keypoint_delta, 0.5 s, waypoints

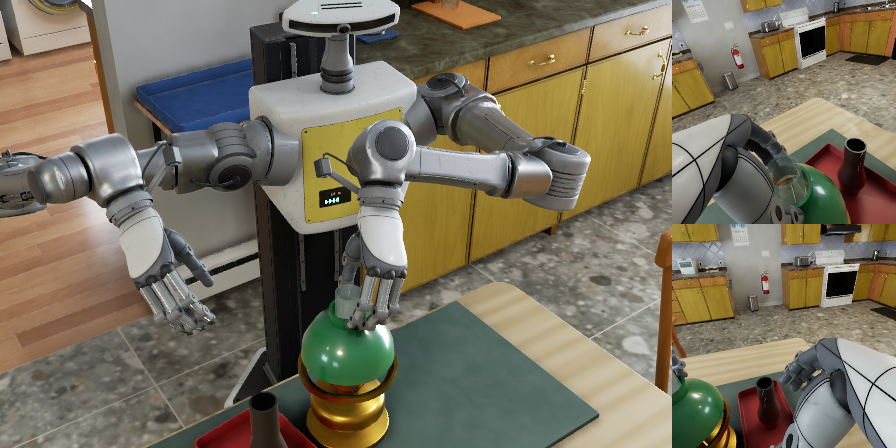R -190 698 868, 59 81 2, 4 0 -100, 74, tips 11 5 134, 25 96 135, 6 96 135, -11 96 131. L 13 724 875, -36 92 -12, -34 -1 94, 45, tips 14 -21 134, 25 -82 136, 7 -81 135, -11 -74 131. Camera 1790, -1 55 83, 100 1 0

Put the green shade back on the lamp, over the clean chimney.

R500500500500500496500500505t500500500i500500500m500500500r500500500 L500513500505500487495500514t507455483i498529492m500517495
